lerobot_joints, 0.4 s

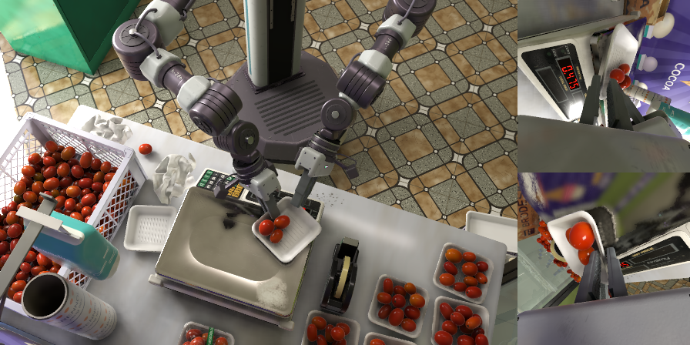R joints 87 58 -84 88 -61 -11 9, 653 -365 120, 54 13 -83, -79 -26 -55, 13. L joints 83 -16 -89 48 -33 -12 -11, 658 -313 132, 47 -65 -59, 18 -59 79, 13. Torso joints 607. Camera 994 -534 1156, -40 16 -90, 41 91 -2
{"right_j1.pos": 87.2, "right_j2.pos": 58.3, "right_j3.pos": -83.5, "right_j4.pos": 87.8, "right_j5.pos": -61.1, "right_j6.pos": -10.6, "right_j7.pos": 8.6, "right_grip.pos": 12, "left_j1.pos": 82.9, "left_j2.pos": -16.1, "left_j3.pos": -89.3, "left_j4.pos": 48.0, "left_j5.pos": -33.0, "left_j6.pos": -12.1, "left_j7.pos": -11.2, "left_grip.pos": 12, "t1.pos": 607.1}

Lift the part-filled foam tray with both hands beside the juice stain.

{"right_j1.pos": 86.8, "right_j2.pos": 58.4, "right_j3.pos": -83.5, "right_j4.pos": 88.0, "right_j5.pos": -60.5, "right_j6.pos": -10.8, "right_j7.pos": 8.9, "right_grip.pos": 12, "left_j1.pos": 82.6, "left_j2.pos": -17.6, "left_j3.pos": -89.7, "left_j4.pos": 44.9, "left_j5.pos": -32.3, "left_j6.pos": -10.8, "left_j7.pos": -12.1, "left_grip.pos": 12, "t1.pos": 607.0}
